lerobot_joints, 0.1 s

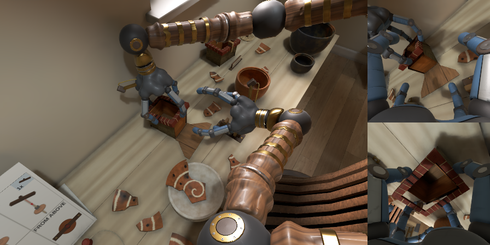R joints 17 60 -64 61 63 -104 143, 759 -91 113, -25 6 -97, -27 -96 1, 110, tips 0 -63 178, 78 4 178, -1 67 178, -79 3 179. L joints 15 67 -125 118 -11 -92 -160, 589 -114 130, 88 -23 -42, -26 -97 0, 170, tips 0 95 179, 95 0 179, 0 -95 179, -95 0 179. Torso joints 412. Base. Camera 546 334 720, 17 -53 -83, -96 -29 -2
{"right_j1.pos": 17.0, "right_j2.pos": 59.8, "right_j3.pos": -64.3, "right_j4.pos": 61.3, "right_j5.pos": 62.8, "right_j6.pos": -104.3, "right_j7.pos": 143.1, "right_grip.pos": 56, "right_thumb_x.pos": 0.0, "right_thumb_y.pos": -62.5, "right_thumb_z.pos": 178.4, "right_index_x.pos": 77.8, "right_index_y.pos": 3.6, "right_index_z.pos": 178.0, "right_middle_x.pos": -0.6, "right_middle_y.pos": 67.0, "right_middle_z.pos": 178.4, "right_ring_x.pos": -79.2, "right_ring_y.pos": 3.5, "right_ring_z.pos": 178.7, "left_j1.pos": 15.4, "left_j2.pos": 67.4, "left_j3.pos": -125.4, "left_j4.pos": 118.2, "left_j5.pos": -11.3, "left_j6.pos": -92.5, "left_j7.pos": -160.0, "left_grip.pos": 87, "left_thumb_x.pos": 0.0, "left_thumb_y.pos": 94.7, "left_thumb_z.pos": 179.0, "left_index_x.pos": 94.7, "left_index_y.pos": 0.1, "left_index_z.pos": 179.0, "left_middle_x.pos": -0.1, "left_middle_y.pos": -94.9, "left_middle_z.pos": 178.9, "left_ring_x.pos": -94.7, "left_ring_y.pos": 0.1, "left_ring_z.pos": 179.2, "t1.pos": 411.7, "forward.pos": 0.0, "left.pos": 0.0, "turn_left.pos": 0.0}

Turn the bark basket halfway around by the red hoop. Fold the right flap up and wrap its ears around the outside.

{"right_j1.pos": 16.7, "right_j2.pos": 59.6, "right_j3.pos": -63.9, "right_j4.pos": 59.8, "right_j5.pos": 63.6, "right_j6.pos": -104.3, "right_j7.pos": 142.1, "right_grip.pos": 48, "right_thumb_x.pos": 0.0, "right_thumb_y.pos": -46.9, "right_thumb_z.pos": 175.6, "right_index_x.pos": 33.8, "right_index_y.pos": 12.2, "right_index_z.pos": 170.0, "right_middle_x.pos": -0.2, "right_middle_y.pos": 20.1, "right_middle_z.pos": 163.5, "right_ring_x.pos": -31.9, "right_ring_y.pos": 13.4, "right_ring_z.pos": 169.1, "left_j1.pos": 15.4, "left_j2.pos": 67.4, "left_j3.pos": -125.3, "left_j4.pos": 118.2, "left_j5.pos": -11.2, "left_j6.pos": -92.5, "left_j7.pos": -160.2, "left_grip.pos": 87, "left_thumb_x.pos": 0.0, "left_thumb_y.pos": 94.8, "left_thumb_z.pos": 179.0, "left_index_x.pos": 94.3, "left_index_y.pos": 0.1, "left_index_z.pos": 178.6, "left_middle_x.pos": 0.0, "left_middle_y.pos": -95.4, "left_middle_z.pos": 178.8, "left_ring_x.pos": -94.1, "left_ring_y.pos": -0.2, "left_ring_z.pos": 179.1, "t1.pos": 411.3, "forward.pos": -0.1, "left.pos": 0.0, "turn_left.pos": 0.0}
